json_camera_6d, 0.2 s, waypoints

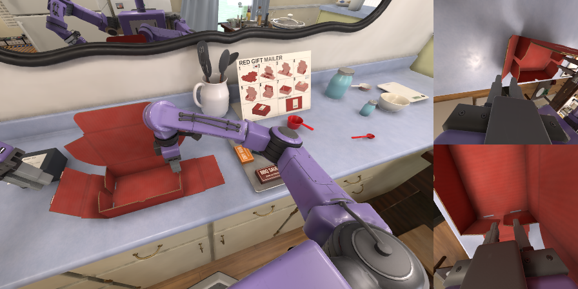R -146 68 589, -1 68 74, -31 -70 64, 34. L -467 99 446, 42 58 70, 86 -50 -10, 20. Base. Camera 555, 0 -69 -72
{"right": {"position": [-0.146, 0.068, 0.589], "rotation": [-0.949, 0.227, -0.217, -0.315, -0.699, 0.642], "gripper": 0.034}, "left": {"position": [-0.467, 0.099, 0.446], "rotation": [-0.295, -0.641, 0.708, 0.860, -0.502, -0.097], "gripper": 0.020}, "base": [0.000, 0.000, 0.000]}

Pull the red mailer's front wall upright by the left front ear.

{"right": {"position": [-0.147, 0.075, 0.598], "rotation": [-0.950, 0.226, -0.218, -0.314, -0.693, 0.650], "gripper": 0.036}, "left": {"position": [-0.521, 0.127, 0.467], "rotation": [-0.314, -0.679, 0.664, 0.794, -0.571, -0.209], "gripper": 0.018}, "base": [0.000, 0.000, 0.000]}
